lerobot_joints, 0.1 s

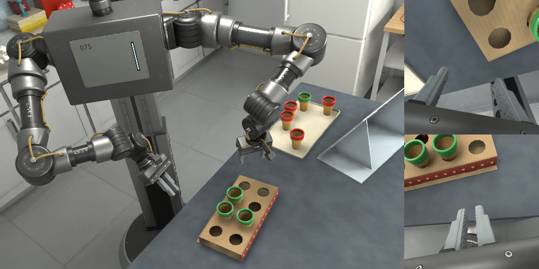R joints 59 1 -103 111 -48 -62 -61, 354 121 973, 38 49 -79, 79 -61 0, 13. L joints 85 66 -119 124 -70 -4 154, 281 409 993, -28 -5 -96, 14 -99 1, 68. Torso joints 922. Base. Camera 1224 216 1905, -77 3 -63, 12 99 -11
{"right_j1.pos": 59.3, "right_j2.pos": 1.3, "right_j3.pos": -103.3, "right_j4.pos": 110.5, "right_j5.pos": -48.5, "right_j6.pos": -61.7, "right_j7.pos": -61.2, "right_grip.pos": 12, "left_j1.pos": 85.2, "left_j2.pos": 65.6, "left_j3.pos": -118.6, "left_j4.pos": 123.6, "left_j5.pos": -70.1, "left_j6.pos": -4.3, "left_j7.pos": 153.5, "left_grip.pos": 62, "t1.pos": 921.9, "forward.pos": 0.0, "left.pos": 0.0, "turn_left.pos": 0.0}

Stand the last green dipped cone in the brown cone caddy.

{"right_j1.pos": 59.2, "right_j2.pos": 1.3, "right_j3.pos": -103.3, "right_j4.pos": 110.5, "right_j5.pos": -48.6, "right_j6.pos": -61.8, "right_j7.pos": -61.2, "right_grip.pos": 12, "left_j1.pos": 84.1, "left_j2.pos": 76.9, "left_j3.pos": -119.8, "left_j4.pos": 126.7, "left_j5.pos": -70.9, "left_j6.pos": -7.7, "left_j7.pos": 145.4, "left_grip.pos": 62, "t1.pos": 921.9, "forward.pos": 0.1, "left.pos": 0.1, "turn_left.pos": 0.0}
